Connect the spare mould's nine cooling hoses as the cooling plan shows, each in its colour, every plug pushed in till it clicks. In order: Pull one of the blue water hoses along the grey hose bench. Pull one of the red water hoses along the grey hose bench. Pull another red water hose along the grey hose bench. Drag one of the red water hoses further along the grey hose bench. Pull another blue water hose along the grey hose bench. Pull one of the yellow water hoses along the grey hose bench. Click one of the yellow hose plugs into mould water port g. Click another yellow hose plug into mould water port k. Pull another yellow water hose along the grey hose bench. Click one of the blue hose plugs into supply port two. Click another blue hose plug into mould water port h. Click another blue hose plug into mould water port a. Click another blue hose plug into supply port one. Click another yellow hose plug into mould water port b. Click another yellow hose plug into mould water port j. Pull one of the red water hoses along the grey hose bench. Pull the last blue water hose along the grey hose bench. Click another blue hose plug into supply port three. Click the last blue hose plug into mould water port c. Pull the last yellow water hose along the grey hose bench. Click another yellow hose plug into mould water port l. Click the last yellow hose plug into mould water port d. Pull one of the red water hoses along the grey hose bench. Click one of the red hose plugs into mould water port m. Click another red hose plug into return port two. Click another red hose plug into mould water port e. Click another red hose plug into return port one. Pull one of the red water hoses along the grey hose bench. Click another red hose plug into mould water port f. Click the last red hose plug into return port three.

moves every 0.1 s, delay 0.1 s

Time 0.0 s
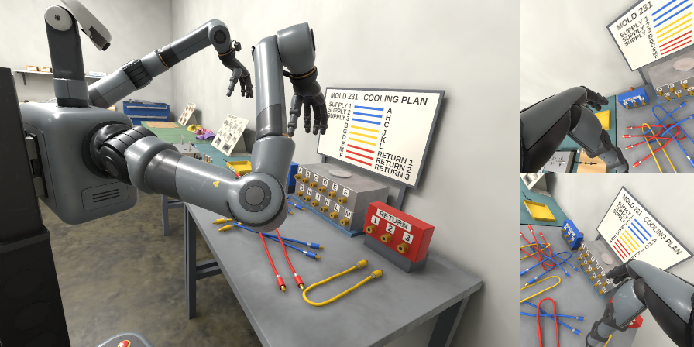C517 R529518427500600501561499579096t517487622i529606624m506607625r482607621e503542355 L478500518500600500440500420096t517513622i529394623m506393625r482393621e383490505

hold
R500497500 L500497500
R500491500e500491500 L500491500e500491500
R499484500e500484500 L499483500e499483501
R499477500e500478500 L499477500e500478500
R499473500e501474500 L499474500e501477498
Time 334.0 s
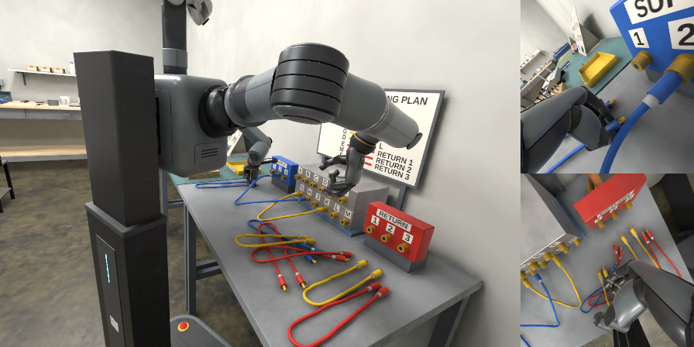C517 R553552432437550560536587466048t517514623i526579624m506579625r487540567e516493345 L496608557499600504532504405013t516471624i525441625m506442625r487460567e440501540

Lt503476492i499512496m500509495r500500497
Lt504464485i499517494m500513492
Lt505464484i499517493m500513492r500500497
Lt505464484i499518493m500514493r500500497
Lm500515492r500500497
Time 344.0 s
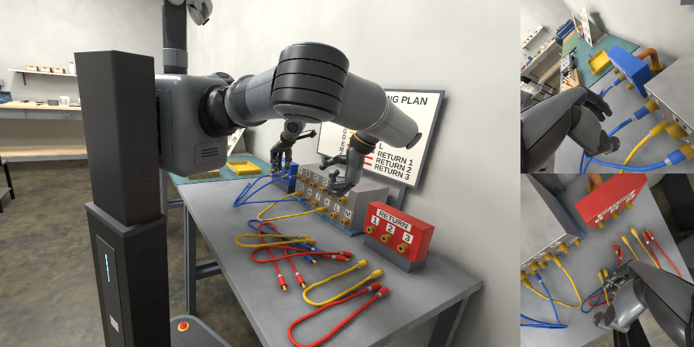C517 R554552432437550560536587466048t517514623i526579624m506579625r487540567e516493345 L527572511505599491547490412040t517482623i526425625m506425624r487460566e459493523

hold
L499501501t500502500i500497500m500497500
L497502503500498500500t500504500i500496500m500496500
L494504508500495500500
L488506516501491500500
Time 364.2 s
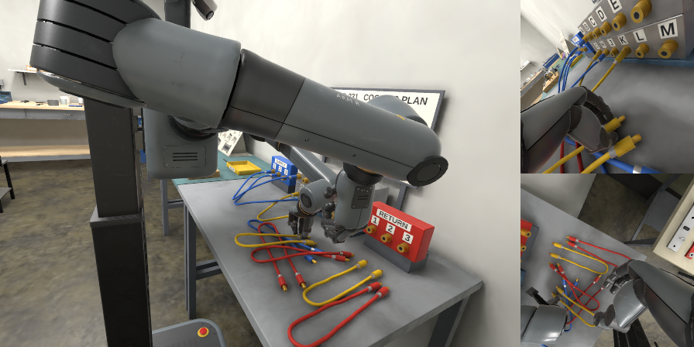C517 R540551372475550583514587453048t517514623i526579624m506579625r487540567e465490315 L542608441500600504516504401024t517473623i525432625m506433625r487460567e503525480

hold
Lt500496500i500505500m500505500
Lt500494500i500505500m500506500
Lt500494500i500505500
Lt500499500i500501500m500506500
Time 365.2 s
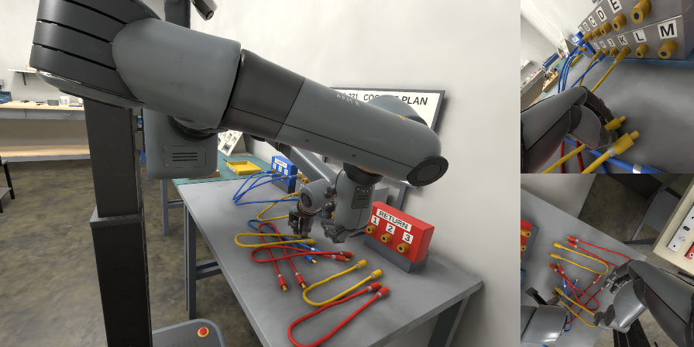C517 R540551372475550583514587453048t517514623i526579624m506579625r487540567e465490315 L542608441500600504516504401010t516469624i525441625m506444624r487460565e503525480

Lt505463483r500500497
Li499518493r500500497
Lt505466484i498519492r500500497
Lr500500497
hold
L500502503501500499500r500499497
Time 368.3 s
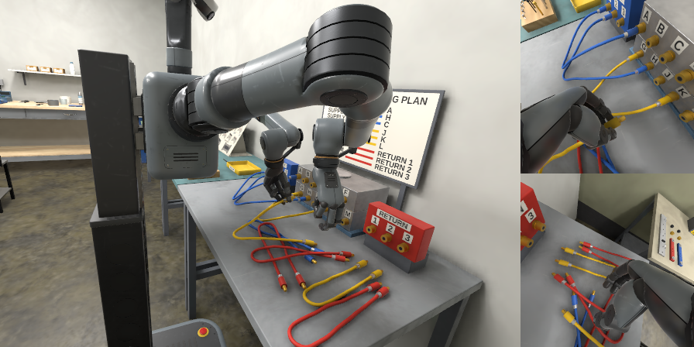C517 R547573412490592539521540411048t517514623i526579624m506579625r487540567e529487339 L528585463552579467542443429009t517467624i525440625m506443625r486457557e483511538

R499513520490500496500 L490503517483492497500
R497515522489501496500 L490505517483492497500
R496520524486502496500 L490506516485492497500t505472489i499517493m500513493
R495525525485502495500 L490507515486493497500t505469487i498519493m500515492
R496528524484501495500 L493509512489495498500t506466485i498520492m500516491
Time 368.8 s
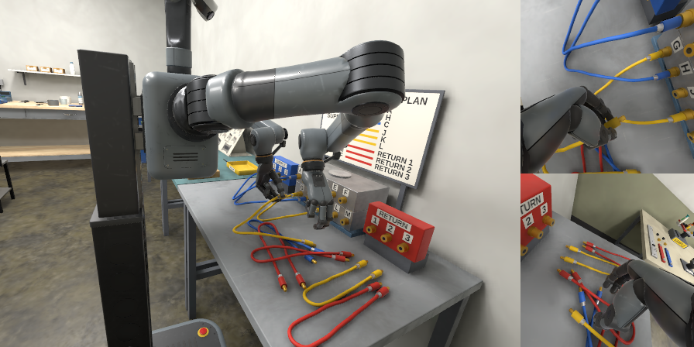C517 R546582424499598517522517404048t517514623i526579624m506579625r487540567e545492367 L522586471563563455546423456009t517467624i525440625m506443625r486457557e461513552

R496529520485501496500 L495508508493497499500
R497523514489501497500 L497506504496499500500i498521491
R499515508493501498500 L499504501498500501500t506467485
R500507503
hold
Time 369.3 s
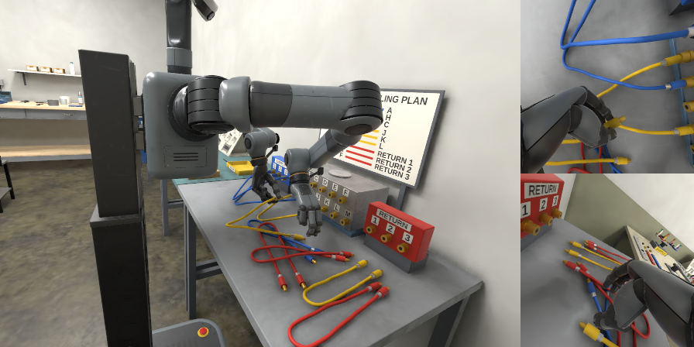C517 R544594432506600496520495402048t517514623i526579624m506579625r487540567e549502388 L520590474566557451546418466008t517466624i525440625m506443624r486457557e455514554

R499500500500500500500
hold
R500500500
R500499500
R497497502
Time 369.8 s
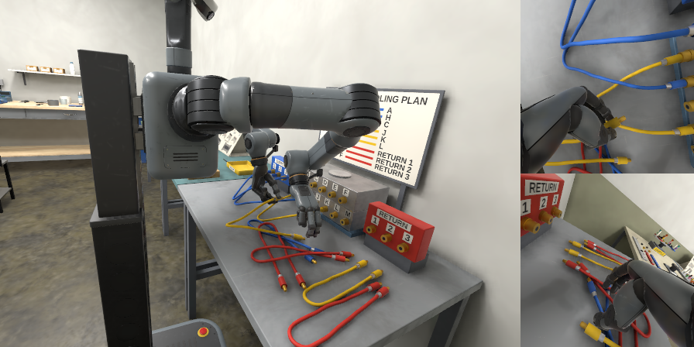C517 R544594432506600496520495402048t517514623i526579624m506579625r487540567e549502388 L520590474566558451546418466008t517466624i525440625m506443625r486457557e455514554

R493496507500501500500
R486498514500503500500
R481502519500504500500
R484503516500504500500
R489502510500503500500
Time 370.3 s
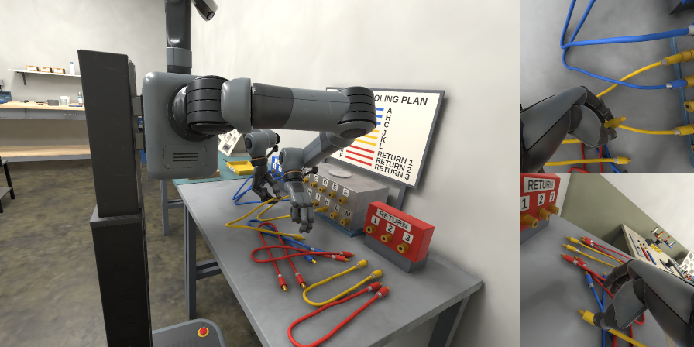C517 R537594438505600496515495401048t517514623i526579624m506579625r487540567e548505395 L520590474566558451546418466008t517466624i525440625m506443624r486457557e455514554

R494500504
R498500501
hold
hold
R503507502500499500500t500504500i500497500m500497500
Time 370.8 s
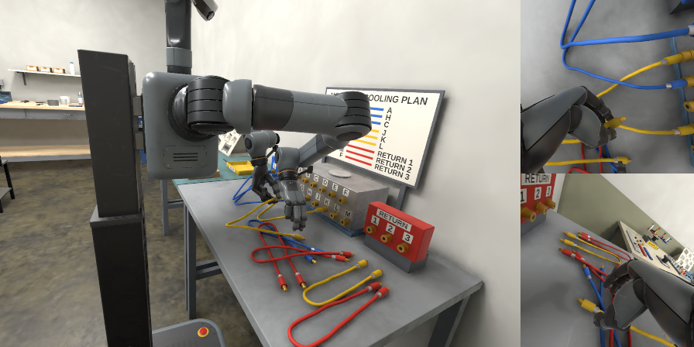C517 R535594439505600495513495401048t517514623i526579624m506579625r487540567e548506396 L520590474566558451546418466008t517466624i525440625m506443625r486457557e455514554

R505515503500498500500t500509500i499492500m500492500
R504518502500498500500t500502500i500498500m500498500
R502518501500498499500t500510499i500496500m500496499r500500499
R501516502t500501500m500498500r500500501
R500513502t500503500i500496500m500495500r500500501
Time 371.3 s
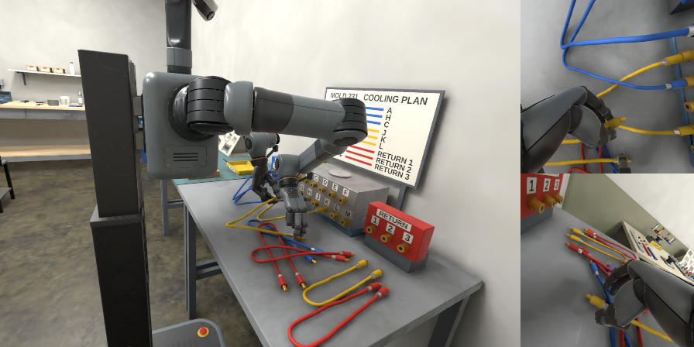C517 R537602441506600495516494401035t517522623i526574624m506573624r487540566e547511399 L520590474566558451546418466008t517466624i525440625m506443625r486457557e455514554

R499511501t500502500i500496500r500500501
R500510500t500503500i500496500m500496500
R500508501t500505499m500497499r500500499
R500507501t501517496i499492498m500491498r500500497
Rt500500501i500499500m500500501r500500499
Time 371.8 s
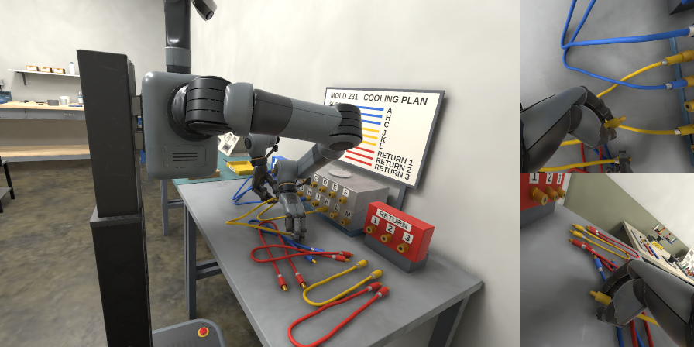C517 R537606441506600494516493402026t517527623i525568624m506571623r487540567e547513401 L520590474566558451546418466008t517466624i525440625m506443624r486457557e455514554

Rt501508498i500495499m500494499r500500499
Rt501507498i500495499m500494499r500500497
Rt502520493i499489497m500488497
Rt503524490i499486496m500485496r500500497
Rt503523490i499485495m500487496r500500497
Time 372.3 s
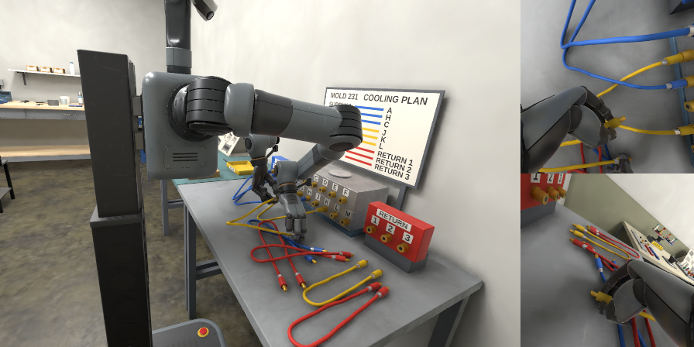C517 R537606441506600494516493402011t517537621i525564624m506566622r487540563e547513401 L520590474566558451546418466008t517466624i525440625m506443625r486457557e455514554

Rt503524490i499484495m500487496 Lt507467485i498522490
Rm500486496r500500497
Rt503525489i499483495r500501497
R499501500t504525488m500485495
R500496500502500501500t504526488i499482494m500484494
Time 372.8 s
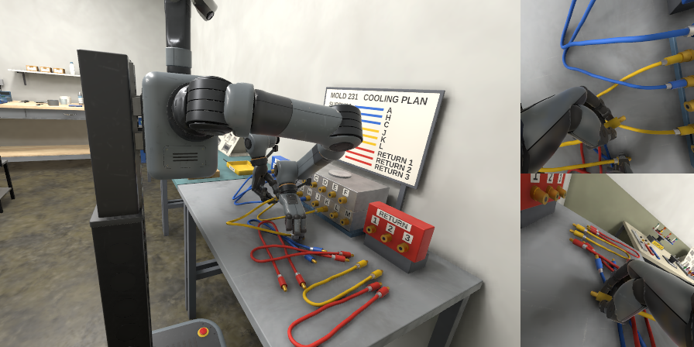C517 R537606441506600494516493402010t517537621i525563624m506565623r487541558e547512400 L520590474566558451546418466008t517467624i525440625m506443624r486457557e455514554

R501486500r500501499
R500476500
R499474500e502481496
R498480501
R498489501
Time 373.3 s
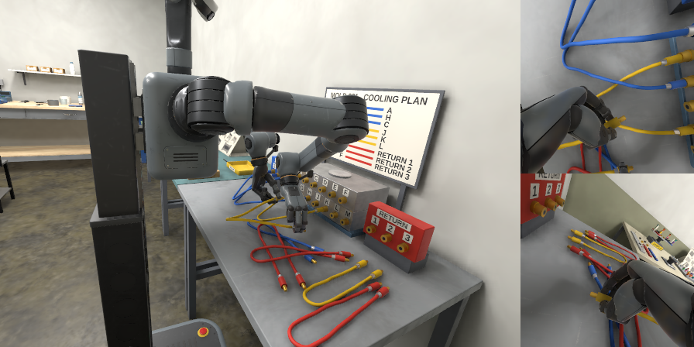C517 R537596441506600496517495402010t517536622i525562624m506563623r487542557e548505398 L520590474566558451546418466008t517467624i525440625m506444624r486457557e455514554

hold
hold
hold
R500500500
L499495500502500498500
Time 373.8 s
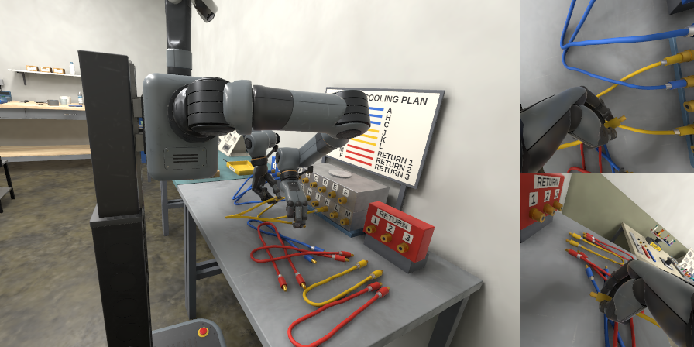C517 R537595441506600496517495401010t517536622i525562624m506563623r487542557e548505398 L520590474566558451546418466008t517467624i525440625m506444624r486457557e455514554

L500490500504500496500
R501499499 L501484501508500494500
R502499499 L502480501511500492500
R503498497 L505480502514500491500
R505496496501501501500 L507483504515500491500
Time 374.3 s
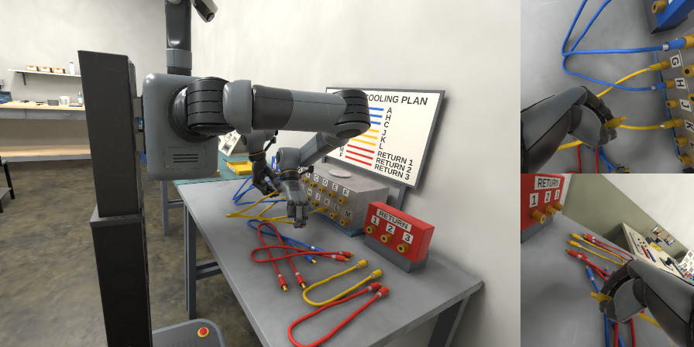C517 R538594441506600496517495401010t517536622i525562624m506563623r487542557e548504397 L522581475572557461536421451008t517467624i525440625m506444624r486457557e460510553

R507495495502501502500 L511485506515500491500
R510494493502500502500 L515487508516500491500
R514491489502501503500 L521489513516500493500
R518487487503502502500t504528487i499482494m500485494r500501499 L526490518515500496500e514489492
R518474488504502497500 L526492522511500501500e506487496
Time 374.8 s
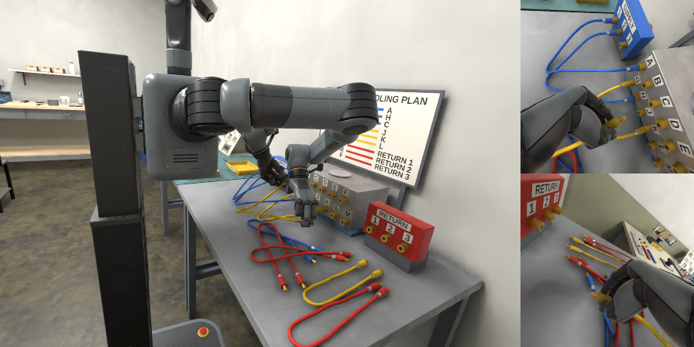C517 R545590436501600500514500401010t517536622i525562625m506563624r487542557e549500388 L531574482579557477527435429008t517467624i525440625m506444624r486457557e469506549

R516462489505502490500 L525495524506500504500
R512458492505502486500 L521496525503500505500
R509459495504502484500 L517495526503501505500
R508462499504501483500 L513496527502501505500
R507464503504500483500 L510496528502501505500
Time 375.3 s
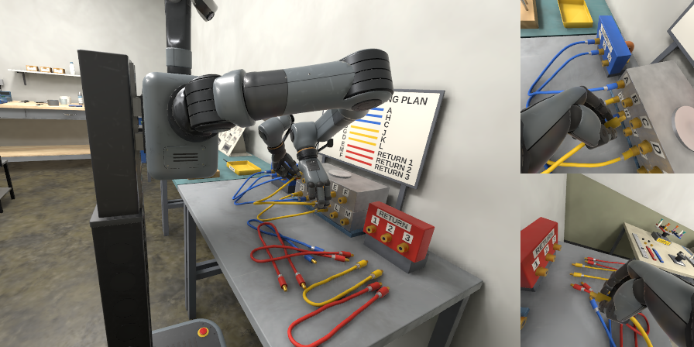C517 R553568433527596511512508401010t517536622i525562625m506562624r486543556e546486377 L542572497573566481532443424008t518467624i525440625m506444624r486457557e465501551

R503465511505498484500 L505496533502501504500
R498467520505495485500 L499495536500502504500
R491478532504492490500 L489497535497502504500
R486492542503489494500 L482500530494501502500
R485506545502489496500 L481504523495501499500
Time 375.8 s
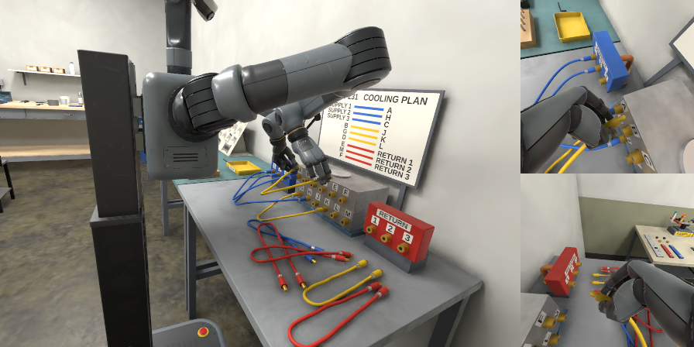C517 R550554447545586524526514404010t518536622i525562625m506562624r486543556e544479385 L538571514568570477534443425008t518467624i525440625m506445624r486457557e449497556

R485518542501489497500 L481506516497502496500t505467485m500514492
R487527539499490500500 L481505510497502495500
R489531536498491504500 L481502507497502495500
R492535533497492507500 L483502507498502494500
R495539530495493509500 L486505507498502494500
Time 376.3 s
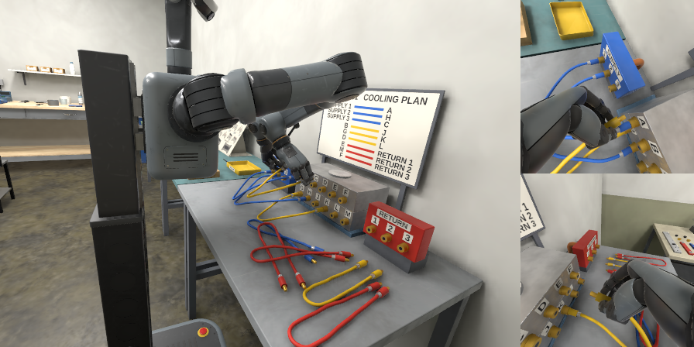C517 R542569469538588529541512410010t518536622i525562625m506562624r486543556e544488407 L527573520573562471526436427008t518467624i525440625m506444624r486457557e431495557

R498543527494495511500 L490508507498502495500
R502545523494496512500 L492509507498501496500
R507544519494497513500 L495508505498501497500
R509541514494498512500 L497506503499501498500
R508531508497499508500
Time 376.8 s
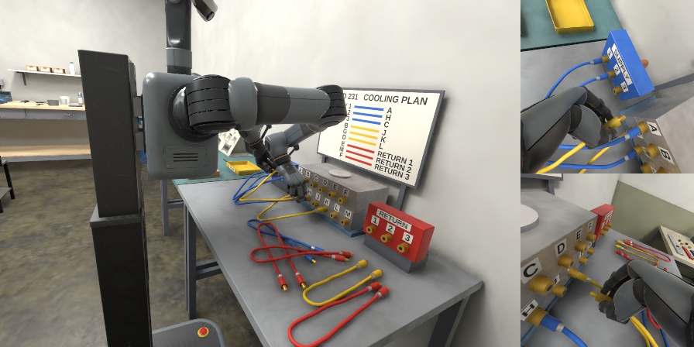C517 R542592481517597518545509411010t518536622i525562625m506562624r486543556e540505420 L524577523577555468519432429008t518467624i525440625m506444624r486457557e424494557

R506520504t502529487 L500501501
R503510501 L500500500
hold
hold
hold
R507498502500499500500
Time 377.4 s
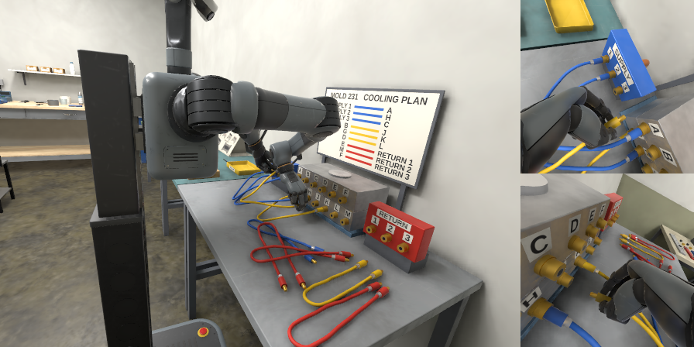C517 R544597482514597518545510411010t517535622i525561625m506562624r486543556e539509421 L523577523577555468519432429008t518467624i525440625m506444624r486457557e424494557

R513497506
R516496508500499500500
R516497507 Lt504468486i498523490m500514493
R512498505
R508499503
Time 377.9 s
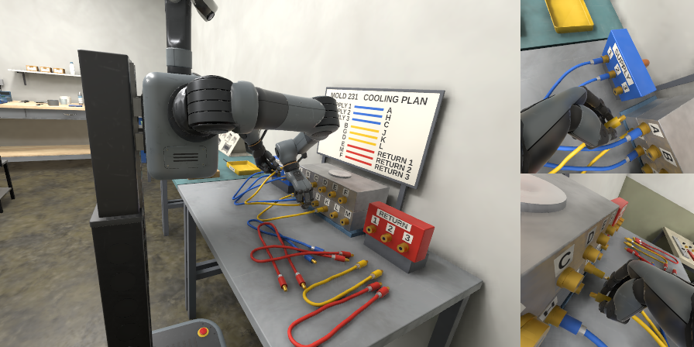C517 R551596486514597518546510412010t517535622i525561625m506562624r486543556e539509423 L523577523577555468519432429008t517467624i525440625m506444624r486457557e424494557

R506499502
R505500502501499499500
R504500502
R504500502500500500500
hold
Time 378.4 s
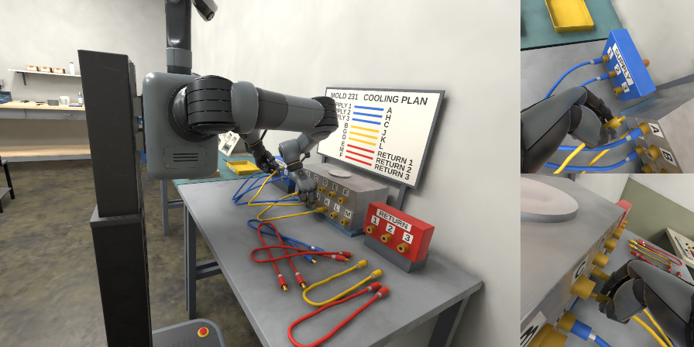C517 R554596487514597519546510412010t517535622i525561625m506562624r486543556e538509423 L523577523577555468519432429008t517467624i525440625m506444625r486457557e424494557

hold
hold
R500501500500501500500
R500502501500502500500
R501503501500502500500
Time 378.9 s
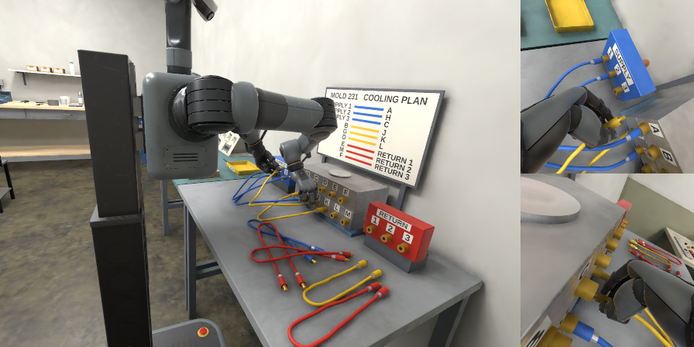C517 R554596488514597518545510411010t516535622i525561625m506562624r486543556e538510424 L523577523577555468519432429008t517467624i525440625m506444625r486457557e424494557

R502503502500502500500
R504502502501501500500
R506502503502500501500
R507501504502500501500
R507501504502500501500
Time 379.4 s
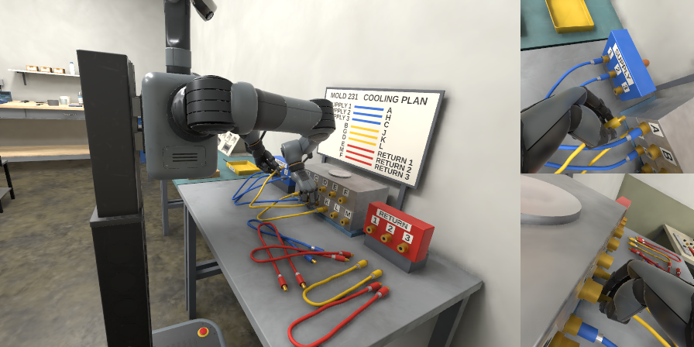C517 R555597489514597520542512410010t516535622i525561625m506563624r486543556e538511424 L523577523577555468519432429008t517467624i525440625m506444625r486457557e424494557

R507501505502500501500
R508501506503500501500
Rt505529486
R507501506503499500500
R508502505503499501500
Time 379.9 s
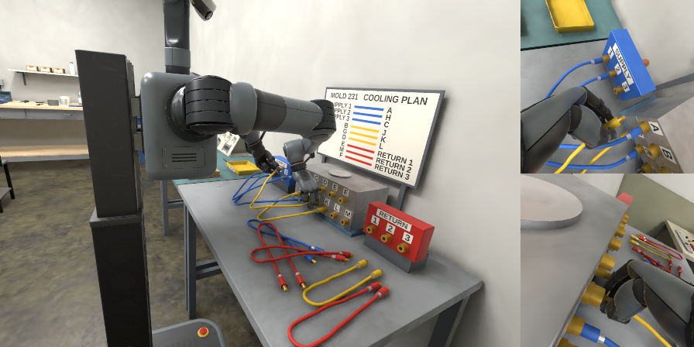C517 R555597489512597523541516410010t515536622i525562625m506563624r486543556e538511423 L523577523577555468519433429008t517467624i525440625m506444625r486457557e424494557

R508502504503499501500
R508502503503499500500
R509502502503499500500
R509502502502499501500
R509502502502500501500
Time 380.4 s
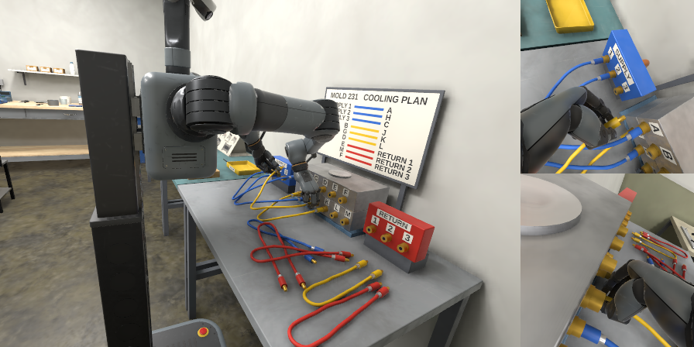C517 R557597489510596527542521412010t515536622i525561625m506563624r486543556e540511420 L523577523577555468519432429008t517467624i525440625m506444625r486457557e424494557

R507501502503500501500
R506501503
R503501502
R500501500501499500500
R498500499
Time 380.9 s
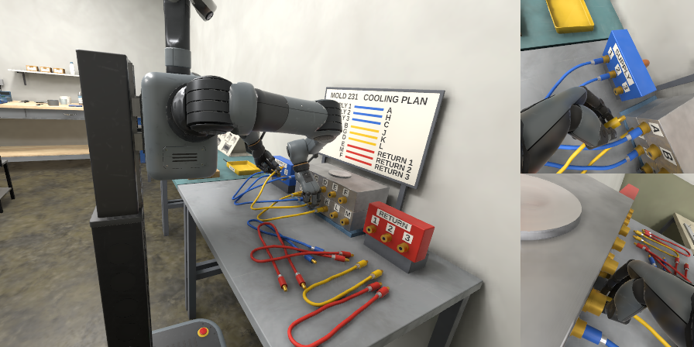C517 R557597489509595530541524412010t515536622i525561625m506563624r486543556e541510418 L523577523577555468519432429008t517467624i525440625m506444625r486457557e424494557

R495499498
hold
R496500498
hold
hold
